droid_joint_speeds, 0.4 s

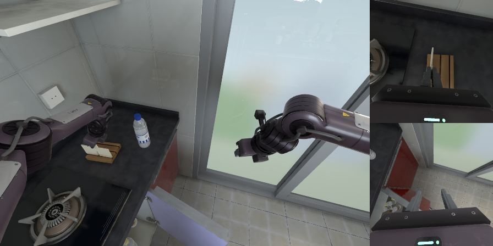R joints 91 62 -93 122 -72 -21 -39, 494 -217 1043, 42 4 -91, 10 -99 0, 50. L joints 81 25 -113 34 -69 -13 4, 641 441 905, 9 49 -87, 98 -19 0, 3. Torso joints 814. Base. Head 0 44. Camera 141 0 1530, 72 0 -69, 0 -100 0

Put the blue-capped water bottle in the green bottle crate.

[0.00, 0.00, 0.00, 0.00, 0.00, 0.00, 0.00, 0.54, 0.34, 0.54, 0.01, 1.26, -0.05, -0.33, 0.04, 1.00, 0.000, 0.000, 0.000, 0.000, 0.00, 0.00]
